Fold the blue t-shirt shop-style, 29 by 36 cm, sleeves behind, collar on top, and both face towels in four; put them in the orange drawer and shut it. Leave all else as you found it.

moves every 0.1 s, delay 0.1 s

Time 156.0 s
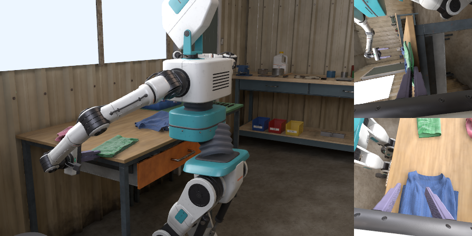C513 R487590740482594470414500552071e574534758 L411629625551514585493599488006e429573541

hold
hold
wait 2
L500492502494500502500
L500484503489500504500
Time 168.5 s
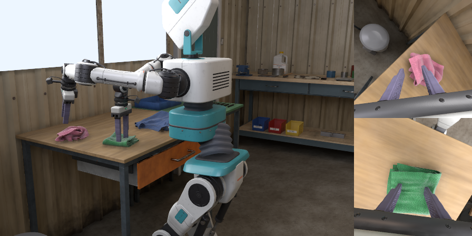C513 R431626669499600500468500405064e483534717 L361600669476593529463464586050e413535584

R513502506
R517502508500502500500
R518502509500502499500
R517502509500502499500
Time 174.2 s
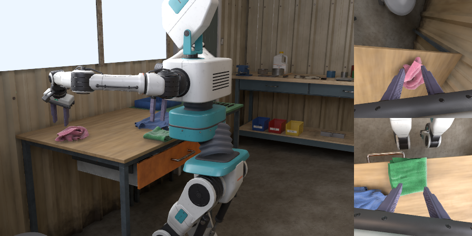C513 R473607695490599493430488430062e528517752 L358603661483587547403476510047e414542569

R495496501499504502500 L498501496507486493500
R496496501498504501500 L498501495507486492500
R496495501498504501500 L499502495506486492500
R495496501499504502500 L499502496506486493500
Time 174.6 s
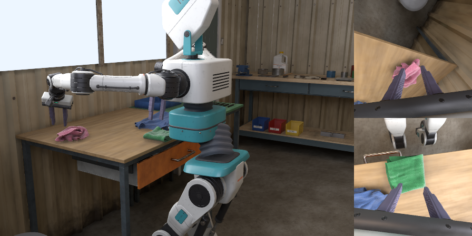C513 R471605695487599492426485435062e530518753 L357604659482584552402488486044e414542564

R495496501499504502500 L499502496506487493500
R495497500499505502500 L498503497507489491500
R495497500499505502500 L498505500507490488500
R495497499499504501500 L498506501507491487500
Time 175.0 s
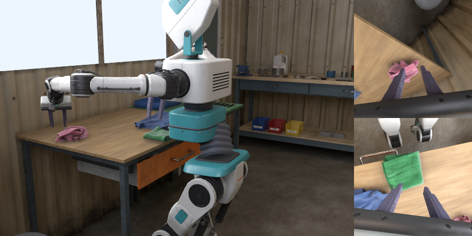C513 R469604696484598491422482441062e531517753 L356605658484581557405504468044e415544562

R495498499498504501500 L499505502508491488500
R496498499498505502500 L499506501508491488500
R496498500499505502500e501496500 L498505501507491487500
R495498500499504501500 L498505501507491487500
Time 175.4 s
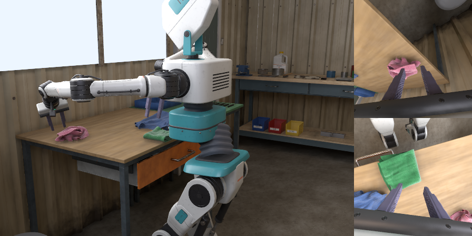C513 R467603695481598490418479447062e531517753 L356608658491576564414526457044e415548562

R495498500498504501500 L499506501508491488497
R496498499498505501500 L499507500507491488497
R496497499499505502500 L498504501507491488497
R495497499499504502500 L498505501508491488497
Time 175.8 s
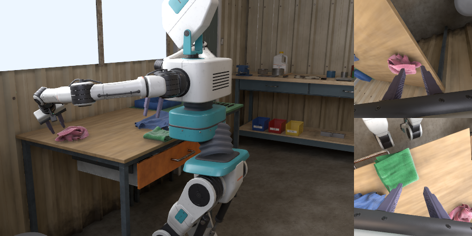C513 R465602695478597489415476453062e531516753 L355610659496570572427547450041e415553563

R495498500498504501500 L498506501508491487500
R495498500498505501500 L498506500507492487500
R495498500499505502500 L499505501507492488500
R495497499499505502500 L499505501507491488500
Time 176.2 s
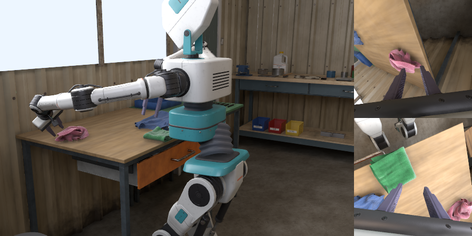C513 R462601695475596489413473460062e531516753 L354612659499561579445565448041e416558563

R496497499498504501500 L498505501508491488500
R496498500498504501500 L498506501508491488500
R495498500499505501500 L499506501507491487500
R495498499499505502500 L499505501507491487500
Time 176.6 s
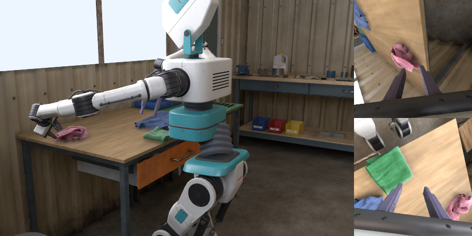C513 R460600695473596488410471467062e531516753 L354615660498552585466580450041e417563563

R495498499499505502500 L498505501507491488500
R496498500498505501500 L498506501507491488500
R495497499498504501500 L499506501508491488500
R495498499499504502500 L499506501508491487500
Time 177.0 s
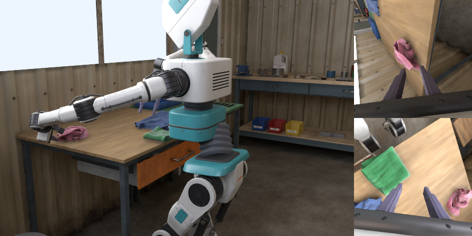C513 R458598694470595488409468474062e531516753 L353617660495543590489590457041e418567562

R496498500499504502500 L498505502507492488500
R498499500 L499506506504495493500
R499500500500501500500 L499507511
R500500500 L499508512
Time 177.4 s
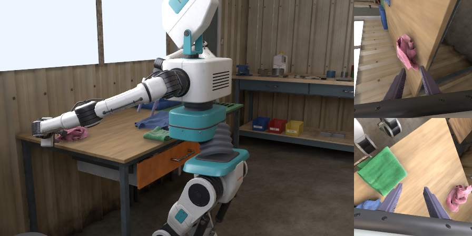C513 R457598694468594489409466478062e531516753 L353620663492537592503593463041e419571564

L499508512
L499505513
L499501515
L498500515
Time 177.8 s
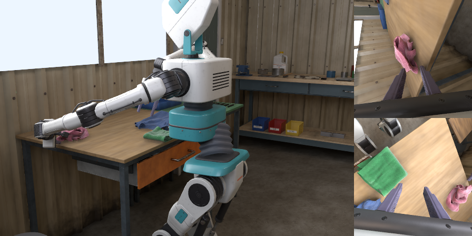C513 R457598694468594489409466478062e531516753 L352622669493537592503593463041e418573570

L498500515
L499500515
L499500514
L499500509
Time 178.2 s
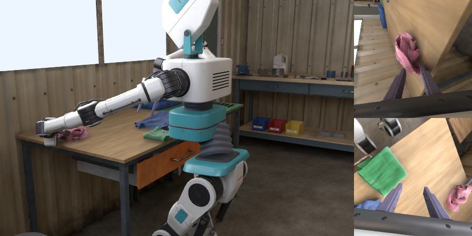C513 R457598694468594489409466478062e531516753 L352622675493538592503593463041e418573576

hold
hold
L500500499
hold
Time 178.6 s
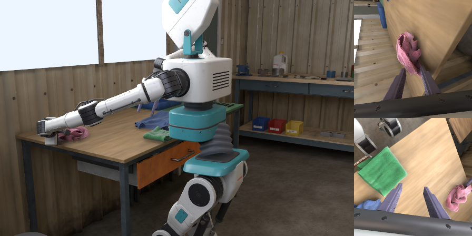C513 R457598694468594489409466478062e531516753 L351622676492538592503593463041e418573577

L500500500500500500489
hold
L500499500500500500479
L500498500
L500498501500500500490
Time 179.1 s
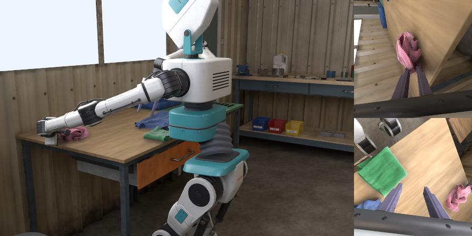C513 R457598694468594489409466478062e531516753 L351622676492538592503593463020e418573576

hold
hold
L500499500500500499495
L500499500500500499495
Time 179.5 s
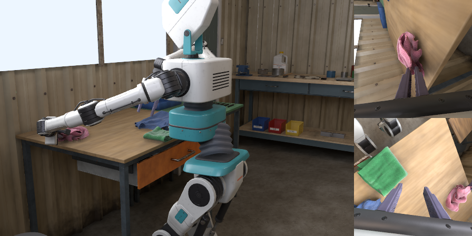C513 R457598694468594489409466478062e531516753 L351621676493538592503593463004e417573577

hold
hold
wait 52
L502488496497500500500
L504476493495500500500
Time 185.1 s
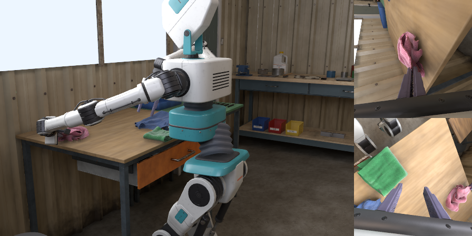C513 R457598694468594489409466478062e531516753 L352620676493539592504592461004e417571575

L505471491494500500500
L506472491493500500500
L512469491492500500500
L518466490492500499500e499462477
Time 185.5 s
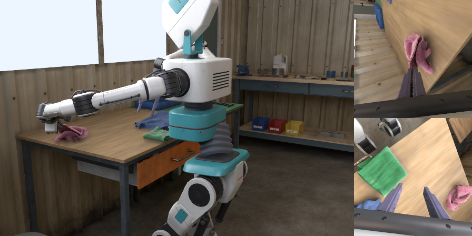C513 R457598694468594489409466478062e531516753 L355606672492549587504587452003e415558564

L521465490492500499500e501461479
L521465490492501499500
L521466490492501499500
L521465490492500499500
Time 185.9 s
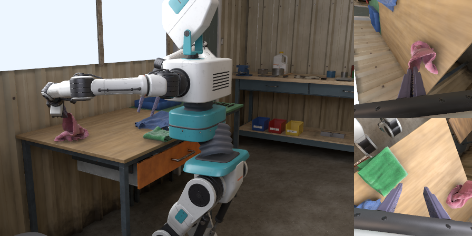C513 R457598694468594489409466478062e531516753 L364591667493559581504581441003e417542555

L521465490492500499500
L522465491492501499500
L524467490492501498500
L527469488492500498500
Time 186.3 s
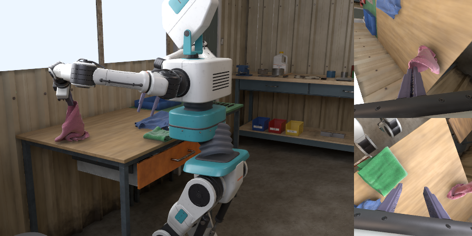C513 R457598694468594489409466478062e531516753 L374576663494568573505573432003e420531551

L529469488493500499500
L529469488493501499500
L529469488492501499500e509480495
Re501497499 L529469488492500499500e510478497
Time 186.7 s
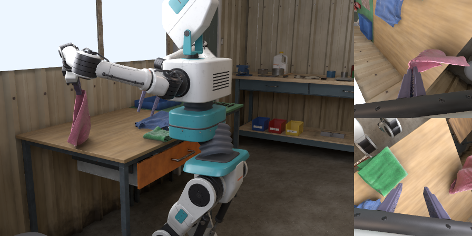C513 R457598694468594489409466478062e531516753 L387562657494576565506565424003e424522547

L529469489493500499500e509480498
L528470488493501499500e508482500
L525474489494501499500
L523479490495500499500
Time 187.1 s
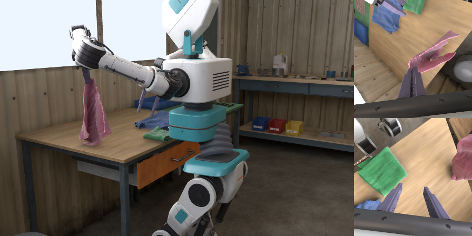C513 R457598694468594489409466478062e531515752 L399549652495582557506557418003e428515546

L521481490496500499500
L520480490496500500500
L520480490496501500500
L520481490496501499500
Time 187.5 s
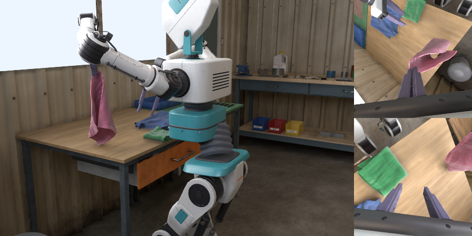C513 R457598694468594489409466478062e531515752 L408540647495585552506552415003e431510545

L519481490496500499500
L519481491496500499500
L512489494
L504497498
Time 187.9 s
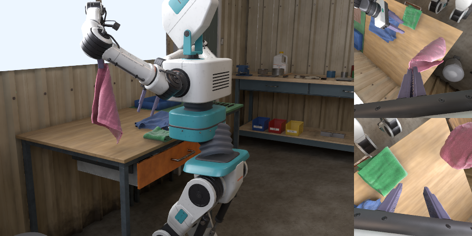C513 R457598694468594489409466478062e531515752 L415533644496588547507548412003e433507546

hold
hold
hold
hold
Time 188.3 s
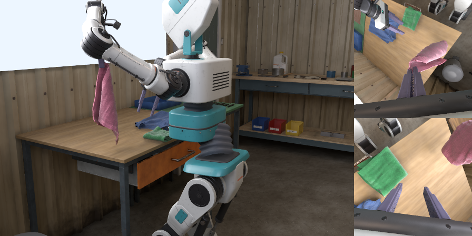C513 R457598694468594489409466478062e531515752 L415533643496588547507548412003e433507546

hold
hold
hold
hold
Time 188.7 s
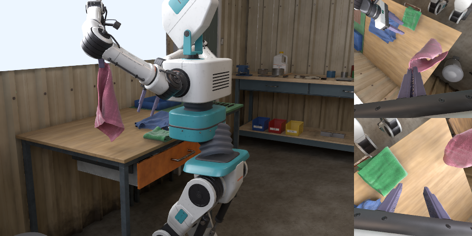C513 R457598694468594489409466478062e531515752 L415533644496588547507548412003e433507546

hold
hold
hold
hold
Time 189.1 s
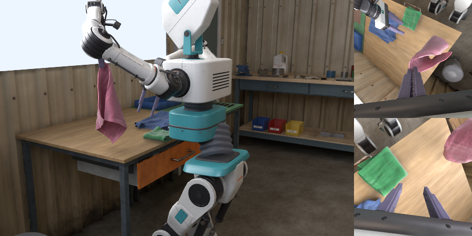C513 R457598694468594489409466478062e531515752 L415533644496588547507548412003e433507546

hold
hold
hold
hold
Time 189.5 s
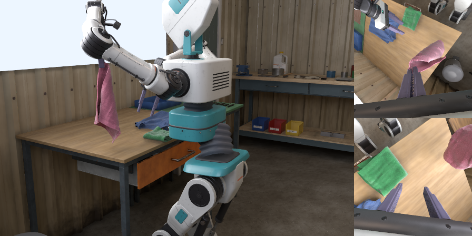C513 R457598694468594489409466478062e531515752 L415533644496588547507548412003e433507546

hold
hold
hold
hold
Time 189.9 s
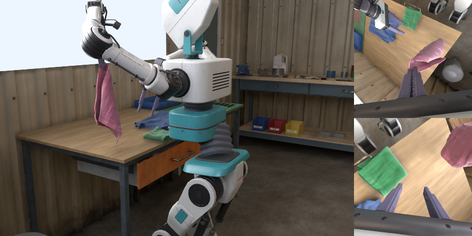C513 R457598694468594489409466478062e531515752 L415533644496588547507548412003e433507546

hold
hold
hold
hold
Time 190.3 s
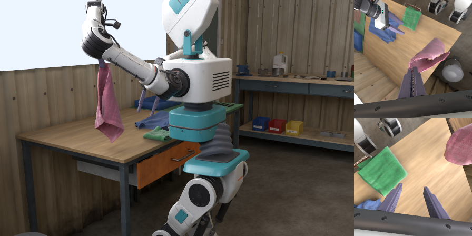C513 R457598694468594489409466478062e531515752 L415533644496588547507548412003e433507546

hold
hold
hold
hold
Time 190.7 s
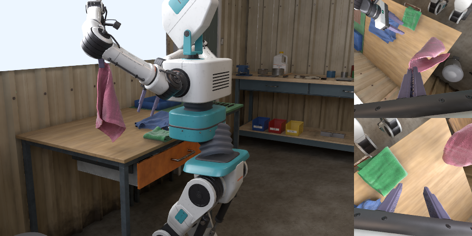C513 R457598694468594489409466478062e531515752 L415533644496588547507548412003e433507546

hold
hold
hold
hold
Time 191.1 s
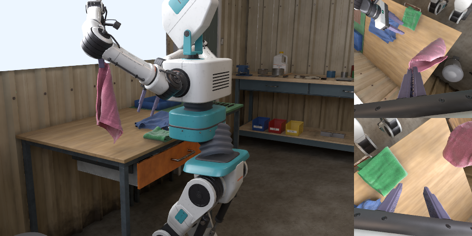C513 R457598694468594489409466478062e531515752 L415533644496588547507548412003e433507546

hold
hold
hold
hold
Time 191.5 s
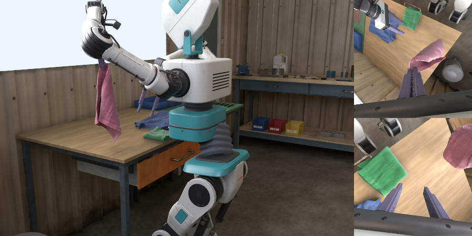C513 R457598694468594489409466478062e531515752 L415533644496588547507548412003e433507546

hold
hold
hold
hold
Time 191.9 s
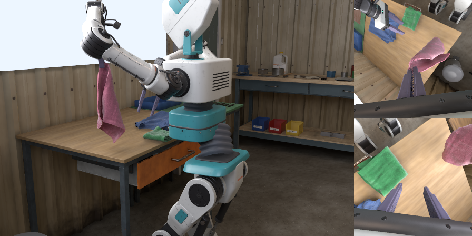C513 R457598694468594489409466478062e531515752 L415533644496588547507548412003e433507546

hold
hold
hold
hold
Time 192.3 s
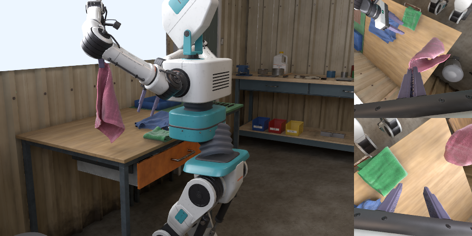C513 R457598694468594489409466478062e531515752 L415533644496588547507548412003e433507546

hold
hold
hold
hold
